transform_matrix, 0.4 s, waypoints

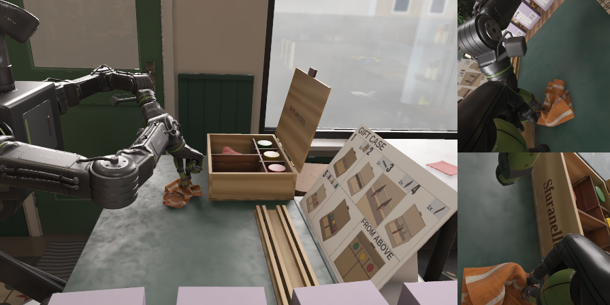R 485 78 840, 10 -15 -98, 57 82 -7, 0, tips 14 37 125, 17 51 125, 6 45 63, -10 43 56, -22 42 51. L 389 174 929, 30 -9 -95, -27 95 -18, 18, tips 15 -24 124, 15 -70 125, 7 -43 74, -10 -41 66, -22 -39 59. Base. Camera 523 -899 1347, 8 92 -38, 100 -7 4
right matrix: -0.813 0.573 0.101 0.485 0.556 0.817 -0.153 0.078 -0.170 -0.068 -0.983 0.840; gripper: 0.000; thumb: 0.014 0.037 0.125; index: 0.017 0.051 0.125; middle: 0.006 0.045 0.063; ring: -0.010 0.043 0.056; little: -0.022 0.042 0.051
left matrix: -0.917 -0.266 0.298 0.389 -0.306 0.947 -0.094 0.174 -0.257 -0.177 -0.950 0.929; gripper: 0.018; thumb: 0.015 -0.024 0.124; index: 0.015 -0.070 0.125; middle: 0.007 -0.043 0.074; ring: -0.010 -0.041 0.066; little: -0.022 -0.039 0.059
base: 0.000 0.000 0.000

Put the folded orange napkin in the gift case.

right matrix: -0.833 0.545 0.099 0.485 0.530 0.836 -0.141 0.075 -0.160 -0.065 -0.985 0.853; thumb: 0.017 0.059 0.117; index: 0.020 0.033 0.118; middle: 0.007 0.045 0.062; little: -0.021 0.041 0.052
left matrix: -0.917 -0.266 0.298 0.389 -0.306 0.947 -0.094 0.173 -0.257 -0.177 -0.950 0.929; index: 0.015 -0.069 0.125; middle: 0.007 -0.043 0.075; ring: -0.010 -0.041 0.065; little: -0.021 -0.039 0.060
